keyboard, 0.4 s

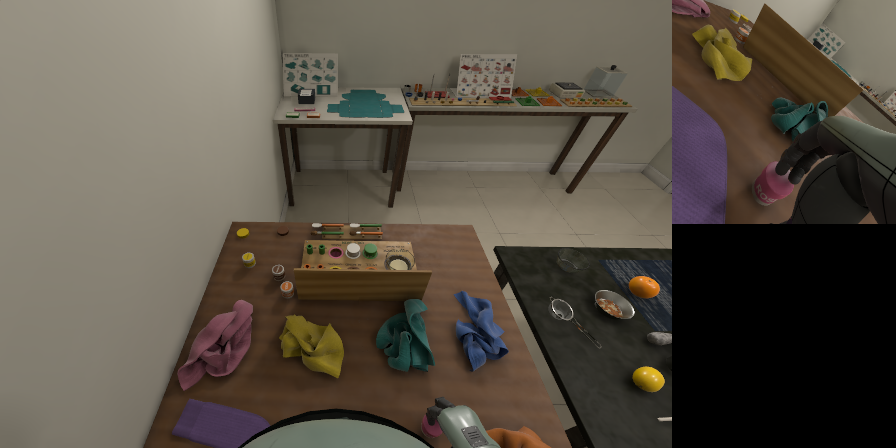R 246 825 142, -1 100 6, -17 -6 98, 58, tips 19 18 149, 31 94 150, 8 95 150, -13 49 80. Base. Head 0 44. Camera 888, 0 70 72, 100 0 0

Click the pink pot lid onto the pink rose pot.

> a5 r11 w11 k4 x1 middle 0 -2 -1
